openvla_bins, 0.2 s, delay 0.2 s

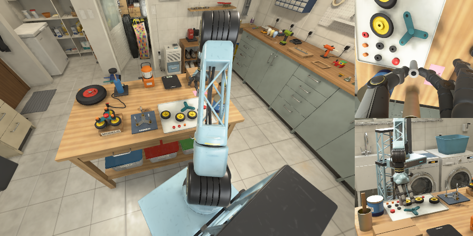R 170 -224 1093, 0 64 76, -43 -69 58, 18, tips 0 -22 175, 30 103 173, 0 19 177, -30 103 172. Camera 1711, 0 -65 -76

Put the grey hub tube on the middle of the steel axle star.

95 134 110 129 124 123 6 128 128 128 128 125 129 128 128 128 128 128 128
